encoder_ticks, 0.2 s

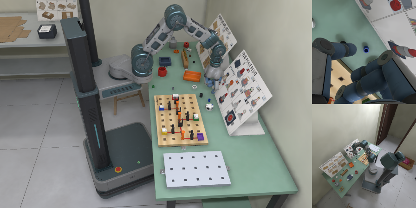R joints 64 -46 30 104 1 46 83, 509 -274 88, 0 -1 -100, -20 -98 1, 42, tips 0 -30 158, -15 0 129, 0 31 158, 23 0 97. Torso joints 580. Base. Camera -279 -1259 1042, 30 68 -66, 92 -40 1
2772,1530,2388,3228,2054,2572,2990,42,0,-30,158,-15,0,129,0,31,158,23,0,97,580,0,0,2048

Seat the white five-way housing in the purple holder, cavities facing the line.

2736,1468,2385,3233,2055,2576,3036,42,0,-31,157,-17,0,127,0,31,158,23,0,99,579,0,0,2048
